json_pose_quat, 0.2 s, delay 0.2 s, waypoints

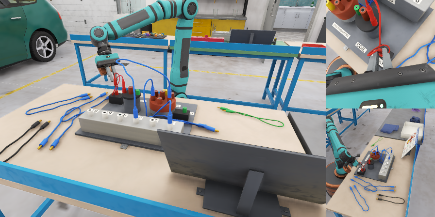R 517 -192 127, 35 48 -80, 81 -59 0, 11. Base. Camera 1295 345 485, -81 -29 -50, -34 94 0
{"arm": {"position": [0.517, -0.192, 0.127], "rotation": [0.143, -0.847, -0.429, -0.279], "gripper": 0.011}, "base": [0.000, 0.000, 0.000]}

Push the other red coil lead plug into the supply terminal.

{"arm": {"position": [0.517, -0.192, 0.112], "rotation": [0.142, -0.847, -0.431, -0.277], "gripper": 0.000}}
